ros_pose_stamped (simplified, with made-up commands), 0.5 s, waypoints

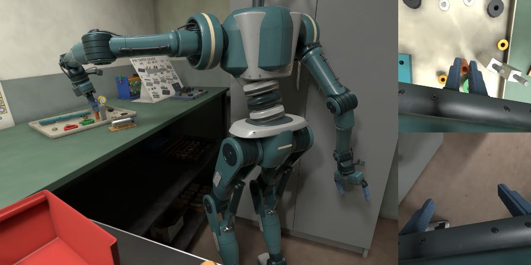R -156 -444 494, -27 -21 -94, -96 -5 29, 110. L 347 589 960, 6 -25 -97, -98 -22 0, 14. Base. Camera -726 567 1181, 87 -36 -34, -40 -91 -5
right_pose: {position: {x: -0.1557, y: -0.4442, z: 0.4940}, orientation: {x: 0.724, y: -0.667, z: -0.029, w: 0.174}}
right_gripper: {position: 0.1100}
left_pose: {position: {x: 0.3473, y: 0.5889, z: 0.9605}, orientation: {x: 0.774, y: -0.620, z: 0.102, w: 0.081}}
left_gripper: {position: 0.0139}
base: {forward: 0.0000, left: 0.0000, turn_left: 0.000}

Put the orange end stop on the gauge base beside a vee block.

right_pose: {position: {x: -0.1553, y: -0.4442, z: 0.4939}, orientation: {x: 0.724, y: -0.667, z: -0.028, w: 0.173}}
left_pose: {position: {x: 0.3758, y: 0.5621, z: 1.0436}, orientation: {x: 0.775, y: -0.619, z: 0.098, w: 0.083}}
left_gripper: {position: 0.0071}
base: {forward: -0.0005, left: 0.0002, turn_left: 0.000}
